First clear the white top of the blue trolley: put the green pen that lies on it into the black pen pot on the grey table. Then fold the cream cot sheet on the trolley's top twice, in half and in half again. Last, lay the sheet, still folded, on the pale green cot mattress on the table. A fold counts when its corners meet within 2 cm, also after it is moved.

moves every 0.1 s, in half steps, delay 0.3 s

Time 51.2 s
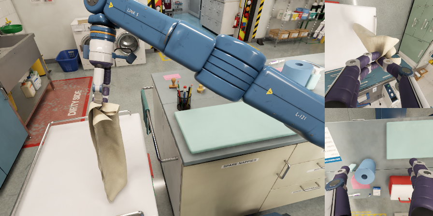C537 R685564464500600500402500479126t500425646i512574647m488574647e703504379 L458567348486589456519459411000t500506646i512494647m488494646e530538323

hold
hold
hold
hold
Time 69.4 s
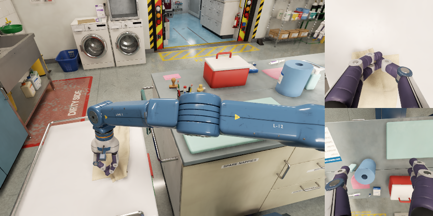C537 R685564464500600500402500479126t500425646i512574647m488574647e703504379 L443649356489597480401487490000t500503645i512498647m488501645e519568328

Lm500497501
Lt500502500m500497501
hold
Lt500501500i500502499m500497500
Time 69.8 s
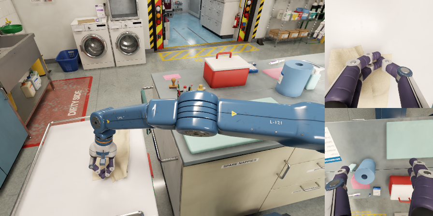C537 R685564464500600500402500479126t500425646i512574647m488574647e703504379 L438654357479596481404476485000t500504645i512496647m488499646e519570331

hold
hold
Lt500500499i500502499
L513488487499496502500t500501499
L513478486499486504500t500506501i500497500m500492502
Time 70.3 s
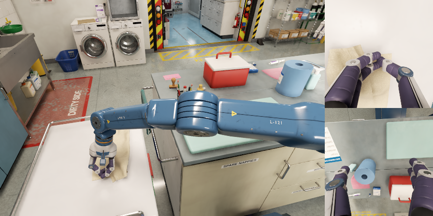C537 R685564464500600500402500479126t500425646i512574647m488574647e703504379 L438654357479596481404476485000t500504644i512496646m488498645e519570331

L517466487500472506500t500516502i500487501m500483503
L519462487501452511500t500522502i500482501m500482502
L520466486504436514500i500483501m500482501
L521474482505430516500i500490500m500489500
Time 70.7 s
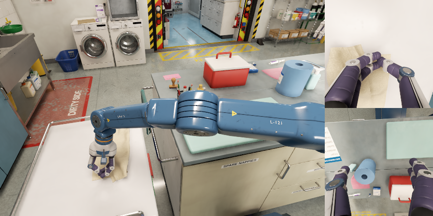C537 R685564464500600500402500479126t500425646i512574647m488574647e703504379 L438652357479595479406474478000t500506644i512496646m488496646e519569331

L527480477507426517500t500503500
L530486474507426517500m500498500
L530486474506426515500t500499500
L532486475505426516500
